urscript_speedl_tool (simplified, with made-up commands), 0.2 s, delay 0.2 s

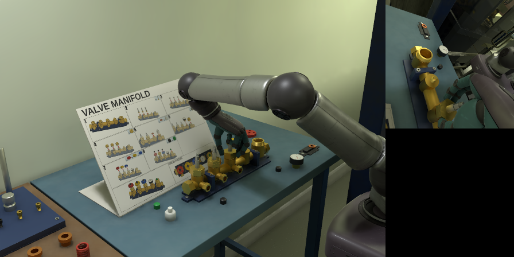R 107 545 1128, 0 100 0, 100 0 -5, 32, tips 15 22 124, 24 69 125, 6 69 126, -10 43 56, -22 42 51. Base. Camera 632, 0 38 92, 100 1 0

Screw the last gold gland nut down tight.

speedl(in_tool([0.002, -0.002, 0.001, 0.02, -0.01, -1.92]), a=5)
rq_move(125)
set_thumb([0.000, -0.015, 0.000])
set_index([0.000, 0.016, 0.000])
set_middle([0.000, 0.012, 0.000])
set_ring([0.000, -0.011, 0.014])
set_little([0.000, -0.008, 0.026])
set_base([0.000, 0.000, 0.00])
